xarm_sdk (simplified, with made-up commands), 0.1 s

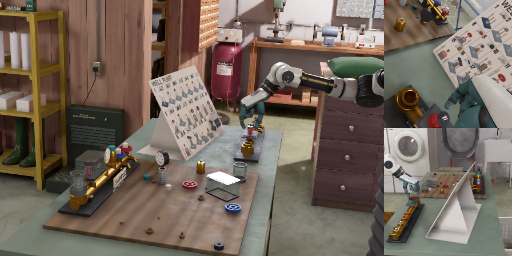R 481 -494 993, 0 -1 -100, 99 12 0, 19, tips 15 23 124, 16 70 125, 7 43 66, -10 41 58, -22 39 53. Base. Camera 732 1250 1482, -2 -96 -28, -100 1 4
arm.set_servo_cartesian([481.3, -493.7, 993.2, 179.8, 0.3, 96.7])
arm.set_gripper_position(165)
arm.move_thumb(15.3, 23.0, 124.4)
arm.move_index(15.7, 70.3, 125.1)
arm.move_middle(6.6, 43.0, 65.6)
arm.move_ring(-10.0, 40.8, 58.1)
arm.move_little(-21.6, 39.4, 52.9)
base.move(0.0, 0.0, 0.0)

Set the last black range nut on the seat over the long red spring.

arm.set_servo_cartesian([481.1, -493.3, 995.4, 179.8, 0.3, 96.7])
arm.move_thumb(15.2, 22.9, 124.4)
arm.move_index(15.8, 71.4, 125.0)
arm.move_middle(6.6, 43.3, 71.8)
arm.move_ring(-10.0, 40.6, 61.7)
arm.move_little(-20.9, 39.3, 56.1)
base.move(0.1, 0.1, 0.0)
